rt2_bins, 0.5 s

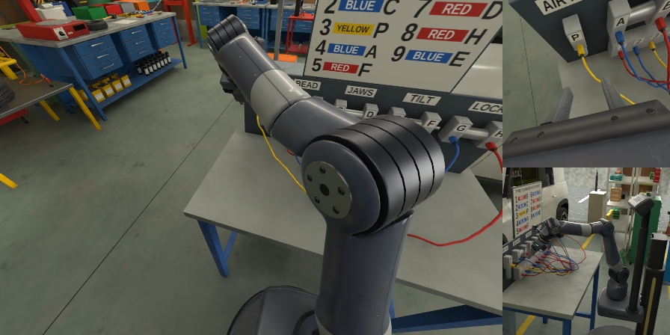R 539 339 251, 58 -2 -82, -2 -100 1, 50. Base. Camera 17 178 531, 66 20 -73, 29 -96 0

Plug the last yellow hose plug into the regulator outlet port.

0 92 128 139 128 127 130 140 128 128 128
